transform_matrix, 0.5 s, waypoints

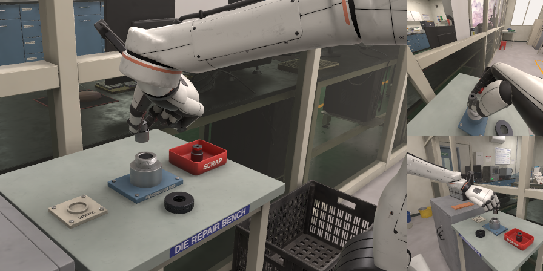R 573 -96 144, 60 -7 -80, -2 -100 8, 6, tips 22 47 177, 22 86 178, 9 63 89, -14 60 80, -31 60 73. Camera -9 507 453, 54 -76 -37, -80 -59 4
matrix: 0.803 -0.018 0.596 0.573 0.033 -0.997 -0.074 -0.096 0.595 0.079 -0.799 0.144; gripper: 0.006; thumb: 0.022 0.047 0.177; index: 0.022 0.086 0.178; middle: 0.009 0.063 0.089; ring: -0.014 0.060 0.080; little: -0.031 0.060 0.073

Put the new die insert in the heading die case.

matrix: 0.771 -0.099 0.629 0.563 -0.075 -0.995 -0.065 -0.097 0.633 0.003 -0.774 0.120; gripper: 0.000; thumb: 0.023 0.064 0.171; index: 0.025 0.070 0.173; middle: 0.009 0.063 0.090; ring: -0.014 0.060 0.079
